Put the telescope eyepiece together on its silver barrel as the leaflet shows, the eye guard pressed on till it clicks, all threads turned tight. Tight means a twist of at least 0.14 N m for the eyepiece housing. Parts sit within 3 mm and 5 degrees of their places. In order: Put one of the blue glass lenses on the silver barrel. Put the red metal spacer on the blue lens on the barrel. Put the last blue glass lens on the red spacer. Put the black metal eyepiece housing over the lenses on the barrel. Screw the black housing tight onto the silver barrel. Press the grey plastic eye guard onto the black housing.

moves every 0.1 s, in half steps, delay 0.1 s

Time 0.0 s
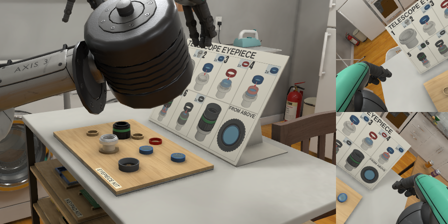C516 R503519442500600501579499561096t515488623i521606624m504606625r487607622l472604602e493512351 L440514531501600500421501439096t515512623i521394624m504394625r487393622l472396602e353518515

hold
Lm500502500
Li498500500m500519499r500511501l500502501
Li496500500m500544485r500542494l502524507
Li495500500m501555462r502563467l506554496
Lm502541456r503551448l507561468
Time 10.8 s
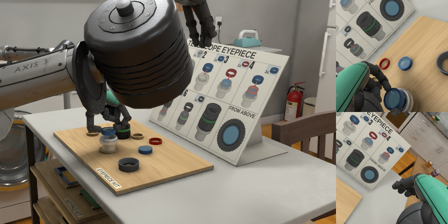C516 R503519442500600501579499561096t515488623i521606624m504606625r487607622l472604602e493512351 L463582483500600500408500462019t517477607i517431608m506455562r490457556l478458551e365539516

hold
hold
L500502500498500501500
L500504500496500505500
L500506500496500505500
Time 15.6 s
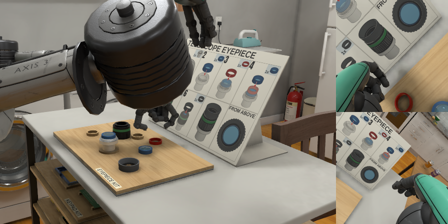C516 R503519442500600501579499561096t515488623i521606624m504606625r487607622l472604602e493512352 L493586500499600500408499461030t516484607i516422608m506456574r490460566l479461560e387541509

L500510500
L500510500
L499510498
L500510500
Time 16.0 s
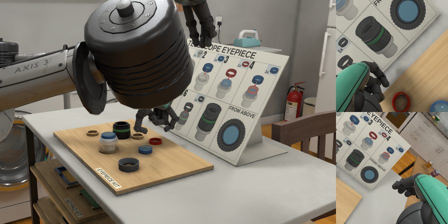C516 R503519442500600501579499561096t515488623i521606624m504606625r487607622l472604602e493512352 L493588500499600500408499461030t516484607i516422608m506456574r490460566l479461560e387542509

L500510500
L500512500
L499512498
L498510501
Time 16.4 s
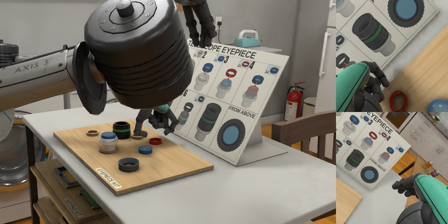C516 R503519442500600501579499561096t515488623i521606624m504606625r487607622l472604602e493512352 L493591500499600500408499461030t516484607i516422608m506456574r490460566l479461560e387544509

L498510501
L500510500
L499512498
L499512498
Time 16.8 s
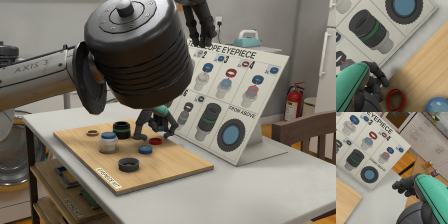C516 R503519442500600501579499561096t515488623i521606624m504606625r487607622l472604602e493512351 L493593500499600500408499462030t516484607i516422608m506456574r490460566l479461560e386545509

L500510500
L500506500
L500506500
L498506501
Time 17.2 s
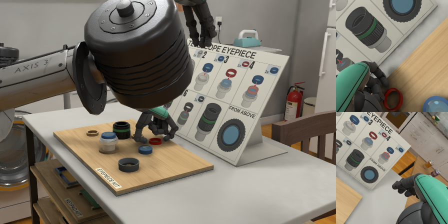C516 R503519442500600501579499561096t515488623i521606624m504606625r487607622l472604602e493512352 L493595500500600500408500462030t516484607i516422608m506456574r490460566l479461560e386545508

L498508501
L500498500
hold
L500500500
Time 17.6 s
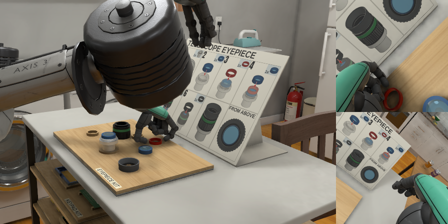C516 R503519442500600501579499561096t515488623i521606624m504606625r487607622l472604602e493512351 L493595500499600500408500462030t516484607i516422608m506456574r490460566l479461560e387546508

hold
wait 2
L498498501t501496500i501504500
L498494501t501496499
Lt501495499i501505500
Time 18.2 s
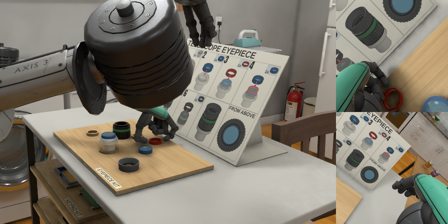C516 R503519442500600501579499561096t515488623i521606624m504606625r487607622l472604602e493512352 L492595500499600500408499461026t516481607i517425608m506456574r490460566l479461560e386545508

Lt500496500i500505500
Lt500497500i500505500
Li500505500
Li501505500
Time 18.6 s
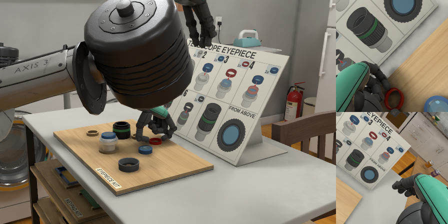C516 R503519442500600501579499561096t515488623i521606624m504606625r487607622l472604602e493512352 L492594500499600500408499461020t516478607i517430608m506456574r490460566l479461560e386545509

Lt500503500i500501500
Lt500500499i500502498m500500499r500500499l500500498
Lt500498499i500502498m500500497r500500497
Lt501496499i501504498l501500497
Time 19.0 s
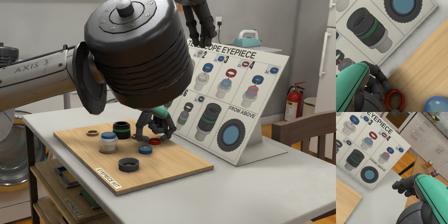C516 R503519442500600501579499561096t515488623i521606624m504606625r487607622l472604602e493512352 L493594500499600500408499461020t516479606i517432607m506456574r490460565l479461559e386545509

L499498498t500497500m500500497r500500497
L497488499m500500497r500500497l501499497
L493474495m500500497r500500497
L477462488m500500497r500500497l500500498
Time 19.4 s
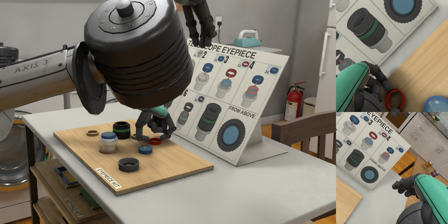C516 R503519442500600501579499561096t515488623i521606624m504606625r487607622l472604602e493512352 L492593500499600500408500461018t517477607i517432607m506456569r490460561l479460556e386544509

L459456477m500500497r500499498l500500498
L440452467
L428450458t500498498m500499498r500499499l500499499
L422454455498500501500e446478519
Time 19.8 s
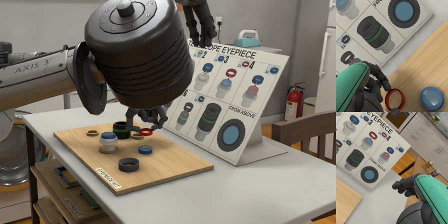C516 R503519442500600501579499561096t515488623i521606624m504606625r487607622l472604602e493512351 L482583494500600501408500461018t517477607i517432607m506456566r490459559l479460553e377541513

L420462456i500504499m500499499r499499499l500499499e447480516
L429480460498500501500e454488512
L442500466
L463514479
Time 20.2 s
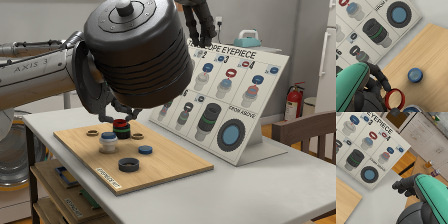C516 R503519442500600501579499561096t515488623i521606624m504606625r487607622l472604602e493512351 L467577485501600500408501461019t517477607i517432607m506455565r490459558l478459553e367539515

L483520491
L494516497
hold
hold
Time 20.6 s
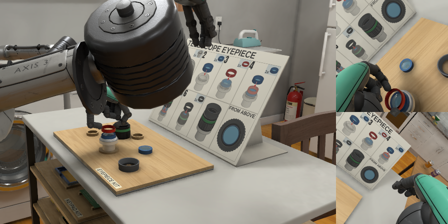C516 R503519442500600501579499561096t515488623i521606624m504606625r487607622l472604602e493512352 L463580483500600500408500461019t517477606i517432607m506455565r490459558l478459553e365540516

hold
L500498500497500499500
L501498502495500498500
L499502503494498497500
L498508501
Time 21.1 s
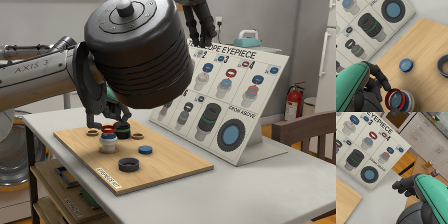C516 R503519442500600501579499561096t515488623i521606624m504606625r487607622l472604602e493512352 L463580483501600497408500461019t517477606i517432607m506455565r490459558l478459553e364540516

L500508500
L500506500
L500504500
L499504498
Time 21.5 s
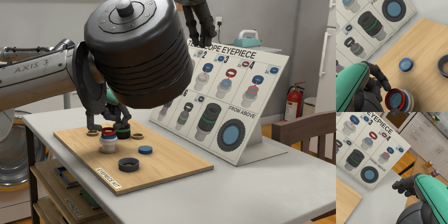C516 R503519442500600501579499561096t515488623i521606624m504606625r487607622l472604602e493512352 L463582483502600496408500461019t517477606i517432607m506455565r490459558l478459553e364541516

L500504500
L500504500
L500504500
L499504498
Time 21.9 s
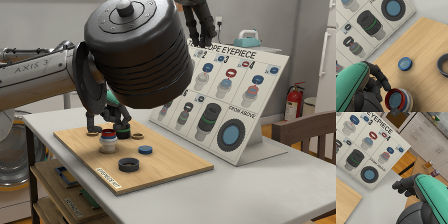C516 R503519442500600501579499561096t515488623i521606624m504606625r487607622l472604602e493512352 L463583483502600496408500461019t517477606i517432607m506455565r490459558l478459553e364542516

hold
L500500500
hold
Lt499498499i501505499r500499499
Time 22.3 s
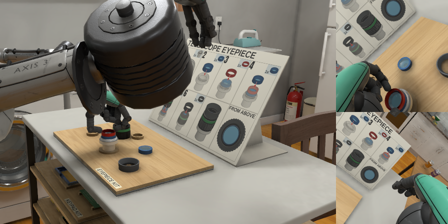C516 R503519442500600501579499561096t515488623i521606624m504606625r487607622l472604602e493512352 L463583483502600496408500461019t517477606i517432607m506455565r490459558l478459553e364542516

hold
hold
hold
hold
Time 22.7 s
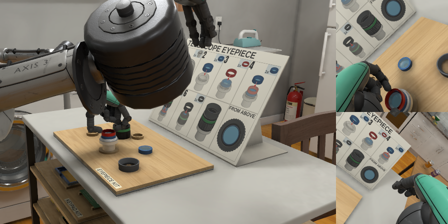C516 R503519442500600501579499561096t515488623i521606624m504606625r487607622l472604602e493512352 L463583483502600496408500461019t517477607i517432608m506455565r490458557l478459552e364542516

L498498501
hold
hold
hold
L500500500
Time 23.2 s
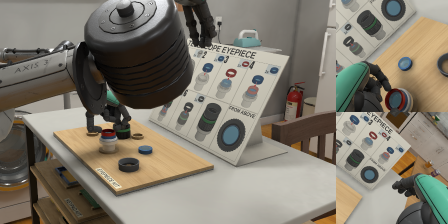C516 R503519442500600501579499561096t515488623i521606624m504606625r487607622l472604602e493512352 L463583483502600496408500461019t517477607i517432608m506455565r490458557l478459552e364541516

L500502500
L500504500
L500506500
L500500500
hold
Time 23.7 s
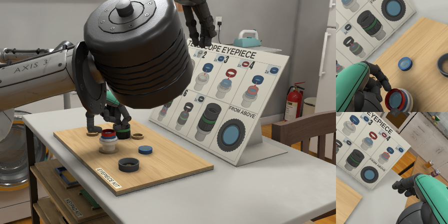C516 R503519442500600501579499561096t515488623i521606624m504606625r487607622l472604602e493512352 L463583483502600496408500461019t517477607i517432608m506455565r490458557l478459552e364542516

hold
hold
hold
hold
L498500501500502500500t499499499i500504499
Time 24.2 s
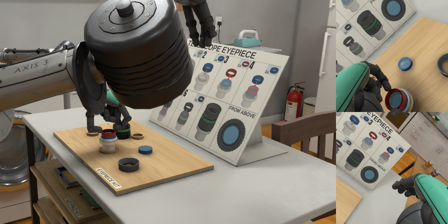C516 R503519442500600501579499561096t515488623i521606624m504606625r487607622l472604602e493512352 L463583483502600496408500461019t517477607i517432608m506455565r490458557l478459552e364542516

Lt500499500i500501500
L500500500t500501500i500499500
hold
Lt500503500i500498500
Lt500504500i500495500m500500501r500500501l500500501
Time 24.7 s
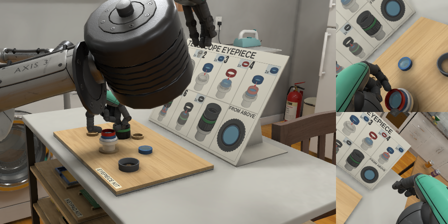C516 R503519442500600501579499561096t515488623i521606624m504606625r487607622l472604602e493512352 L463583484502600496408500461020t516478607i517431608m506455565r490458557l478459552e364542516

Lt499507501i499491500m500501505r500501504l501502503
L500496500t499504500m500500506
L500486500501498502500m500500506l501502503
L504474500503496501500m500501504r500500502l500500502
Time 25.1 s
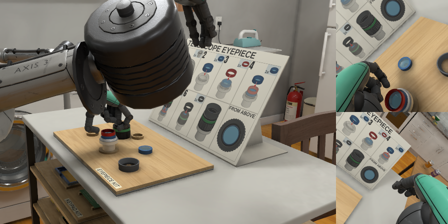C516 R503519442500600501579499561096t515488623i521606624m504606625r487607622l472604602e493512352 L463582484501600496408500461030t516484607i516422608m506455571r490459561l479461556e364541516

L524472498503496501500m500501503r500500502l500500502
L548478496503494501500r500500502l500500502
L573496495503494501500m500500501r500500502
L585512496503492501500r500500502l500500502
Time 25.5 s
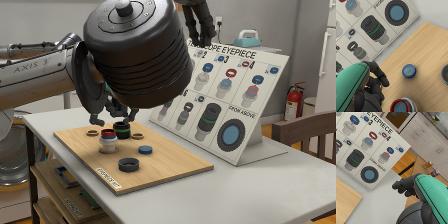C516 R503519442500600501579499561096t515488623i521606624m504606625r487607622l472604602e493512352 L470577483501600498409500458030t516484607i516422608m506456574r490459563l479461558e375540514

L576524496503492501500r500500502
L558528497503494501500
L536526498503496501500r500501501
L520522498503496498500r500501501e518500492
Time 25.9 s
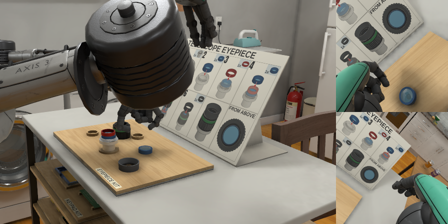C516 R503519442500600501579499561096t515488623i521606624m504606625r487607622l472604602e493512352 L486583483499600500412499453030t516484607i516422608m506456574r490459565l478461559e387542509

L508514498e505498497
hold
hold
hold
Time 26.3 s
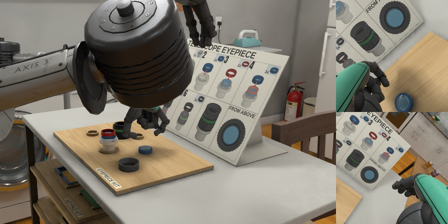C516 R503519442500600501579499561096t515488623i521606624m504606625r487607622l472604602e493512351 L487585482500600500412500452030t516484607i516422608m506456574r490460566l478461559e388542508

L500514500
L500528500
L499534498
L499530498
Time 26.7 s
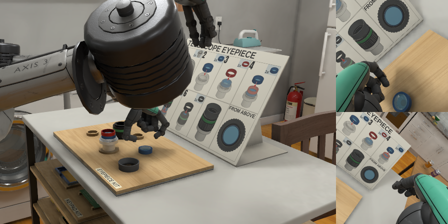C516 R503519442500600501579499561096t515488623i521606624m504606625r487607622l472604602e493512351 L487589482500600500412500452030t516484607i516422608m506456574r490460566l478461559e388544508

L499524498
L500516500
L500508500
hold
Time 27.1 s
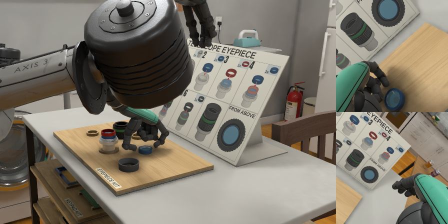C516 R503519442500600501579499561096t515488623i521606624m504606625r487607622l472604602e493512351 L487594482500600501412500452030t516484607i516422608m506456574r490460566l478461559e387546508

hold
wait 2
Lt501498500i500502500
Lt501495500i500505500
hold
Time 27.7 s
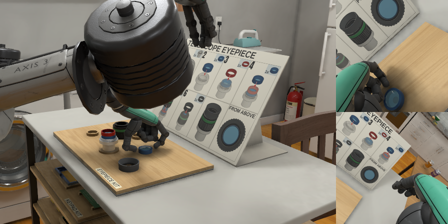C516 R503519442500600501579499561096t515488623i521606624m504606625r487607622l472604602e493512351 L487594482500600500412500452027t516482607i516424608m506456574r490460566l478461559e387546508

Lt501495500i501505500
Li501505500
Li500505500
Lt500499499i500505500
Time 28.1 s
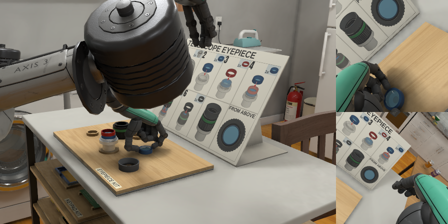C516 R503519442500600501579499561096t515488623i521606624m504606625r487607622l472604602e493512351 L487594482500600501412500452019t517477607i517430608m506456574r490460566l478461559e387546508

Lt499502499i500501499
Lt500499499i501503498m500500498r500500498l501499498
Lt500497499m500500497r500500497
L500498500t501495499i501505499m500500497r500500497l501499497
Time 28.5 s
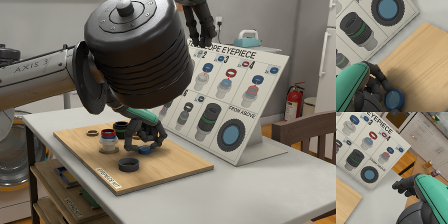C516 R503519442500600501579499561096t515488623i521606624m504606625r487607622l472604602e493512351 L487594482500600500412500452019t517478606i517432607m506456572r490460564l479460558e387546508

L500488500500502500500t500496499m500500497r500500497
L498476501t500496499m500500497r500500497l500500498
L494458501500504500500m500500497r500500497l500500498
L487448501500504500500t500496498m500500497r500500497l500500498
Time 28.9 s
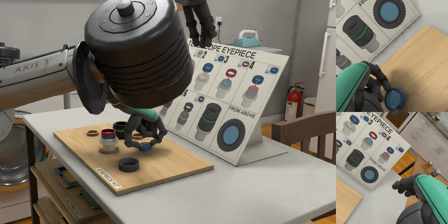C516 R503519442500600501579499561096t515488623i521606624m504606625r487607622l472604602e493512351 L486589482500600500411500454018t517477607i517432608m506456568r490460561l479460555e387544508

L469440502500506500500
L450440501498506501500i500505498m500500497r500499497l500499498e459472521
L433454503498506501500e443476525
L424470504500506500500m500500497l500499498e433486524
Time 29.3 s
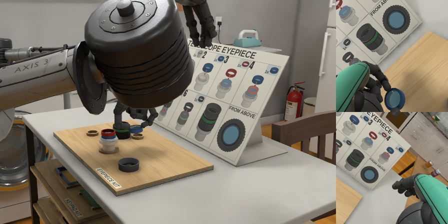C516 R503519442500600501579499561096t515488623i521606624m504606625r487607622l472604602e493512351 L477577483500600500410500457018t517477607i517431608m506456565r490459558l478459553e379539512

L429492504499506503500e437496519
L442504503499506503500m500499498r500499499l500499499
L462514501
L479514500498502501500
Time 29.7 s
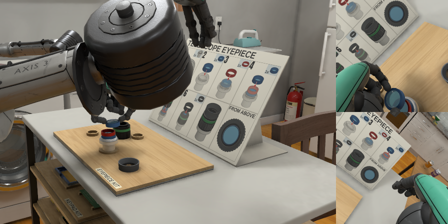C516 R503519442500600501579499561096t515488623i521606624m504606625r487607622l472604602e493512352 L464577483500600500408500461018t517477607i517431608m506455563r490458557l478458551e367539515

L491510500498502501500r499499499
L497504499
hold
hold
hold
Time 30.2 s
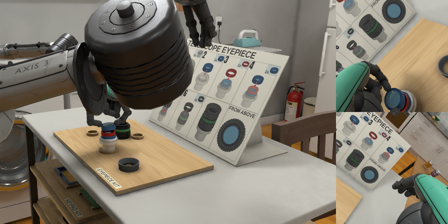C516 R503519442500600501579499561096t515488623i521606624m504606625r487607622l472604602e493512352 L463579483500600500408499462018t517477607i517431608m506455562r490458556l478458551e366540516

L500498500499500503500
L501498502499500507500
L501500502498500508500
L500500500498500508500
L500504500
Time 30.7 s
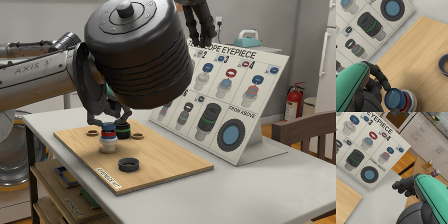C516 R503519442500600501579499561096t515488623i521606624m504606625r487607622l472604602e493512352 L463579484495600498408495462018t517477607i517431608m506455562r490458556l478458551e368539515

L500508500
L500508500
L500506500
L500504500
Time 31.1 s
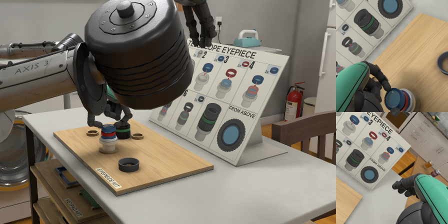C516 R503519442500600501579499561096t515488623i521606624m504606625r487607622l472604602e493512352 L463580484494600498408493462018t517477607i517431608m506455562r490458556l478458551e368540515

L499504498
L497504499
L498506501
L500498500
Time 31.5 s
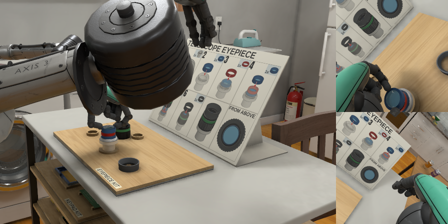C516 R503519442500600501579499561096t515488623i521606624m504606625r487607622l472604602e493512352 L463581483494600498408494462018t517476606i517431607m506455562r490458556l478458551e368540515

hold
hold
hold
hold
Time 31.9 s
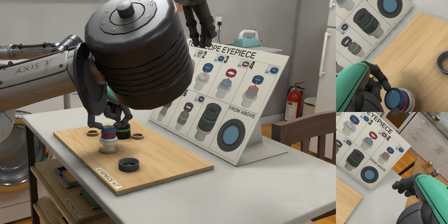C516 R503519442500600501579499561096t515488623i521606624m504606625r487607622l472604602e493512352 L463581484493600498408493462018t517476607i517431608m506455562r490458556l478458551e368540515

hold
Lt500498499i501504499
L500500500500502500500t500499500i500501500
Lt500501500i500499500
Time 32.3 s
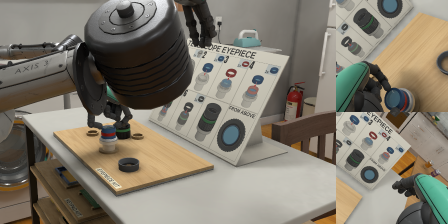C516 R503519442500600501579499561096t515488623i521606624m504606625r487607622l472604602e493512352 L463581483494600498408493462018t517476607i517431608m506455562r490458556l478458551e368540515

Lt500502500i500498500
Lt500503500i500498500
L498500501500498500500t499503500i499497500
Lt499507501i499493500m500501505r500502503l500500502
